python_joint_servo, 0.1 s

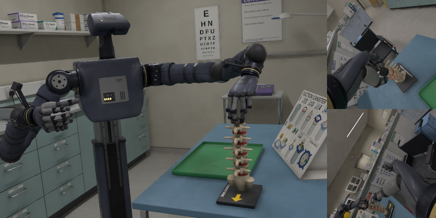R joints 15 41 2 115 -105 33 -101, 578 -238 353, 36 92 17, 93 -35 -9, 96, tips 15 -12 123, 21 106 124, 4 106 125, -13 107 122, -28 104 102. L joints 89 39 -71 54 105 -79 -48, 674 266 261, 0 1 -100, -47 88 1, 35, tips 15 -22 124, 24 -71 125, 7 -72 126, -10 -39 65, -21 -39 59. Torso joints 742. Camera 1570 -343 492, -92 36 -17, 38 92 -7
right.servo_j([0.269, 0.713, 0.042, 2.009, -1.826, 0.573, -1.765])
right.gripper.move(0.096)
right.move_thumb(0.015, -0.012, 0.123)
right.move_index(0.021, 0.106, 0.124)
right.move_middle(0.004, 0.106, 0.125)
right.move_ring(-0.013, 0.107, 0.122)
right.move_little(-0.028, 0.104, 0.102)
left.servo_j([1.557, 0.673, -1.244, 0.935, 1.841, -1.383, -0.838])
left.gripper.move(0.035)
left.move_thumb(0.015, -0.022, 0.124)
left.move_index(0.024, -0.071, 0.125)
left.move_middle(0.007, -0.072, 0.126)
left.move_ring(-0.010, -0.039, 0.065)
left.move_little(-0.021, -0.039, 0.059)
torso.move(0.742)

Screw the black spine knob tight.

right.servo_j([0.268, 0.714, 0.043, 2.009, -1.824, 0.573, -1.766])
left.servo_j([1.561, 0.785, -1.302, 1.205, 1.646, -1.194, -0.293])
left.move_thumb(0.015, -0.021, 0.124)
left.move_index(0.024, -0.072, 0.125)
left.move_ring(-0.010, -0.040, 0.066)
